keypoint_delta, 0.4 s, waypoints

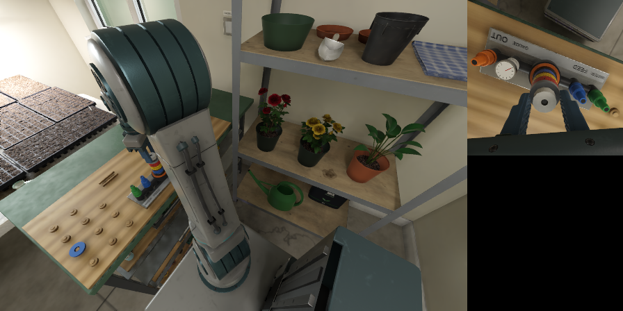R -296 466 419, 1 100 0, -2 0 -100, 37. Base. Camera 1458, 0 75 67, 100 0 0

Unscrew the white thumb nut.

R501500500543499479457500522
